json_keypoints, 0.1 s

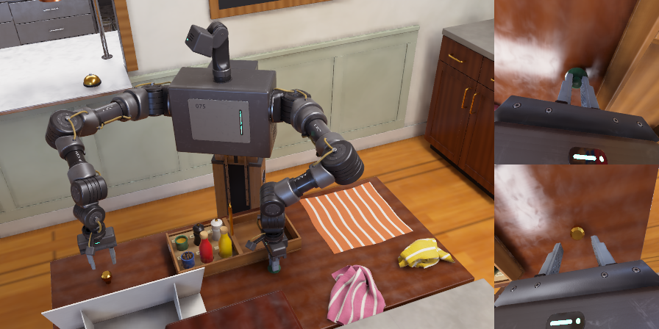R 584 -300 92, 0 0 -100, 49 -87 0, 54. L 452 233 26, 0 0 -100, -87 -49 -1, 16. Base. Camera 1634 423 1272, -80 -18 -57, -19 98 -4
{"right": {"points": [584.3, -299.7, 212.0, 565.8, -267.8, 91.9, 602.3, -332.4, 92.1]}, "left": {"points": [451.8, 232.7, 145.8, 436.5, 224.3, 25.7, 468.1, 242.2, 25.9]}, "base": [0.0, 0.0, 0.000]}

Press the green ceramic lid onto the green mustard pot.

{"right": {"points": [584.2, -299.8, 212.0, 565.8, -267.9, 91.9, 602.3, -332.5, 92.1]}, "left": {"points": [453.3, 233.0, 158.6, 440.7, 226.1, 38.5, 467.1, 241.1, 38.7]}}
